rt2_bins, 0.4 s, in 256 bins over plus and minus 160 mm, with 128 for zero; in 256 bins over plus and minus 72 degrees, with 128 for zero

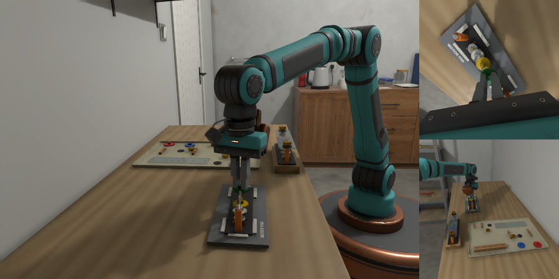R 738 453 876, 0 0 -100, 79 -61 0, 10. Camera 871 1058 1160, -10 -96 -27, -99 12 -5

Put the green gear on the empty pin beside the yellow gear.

0 128 127 120 128 128 128 255
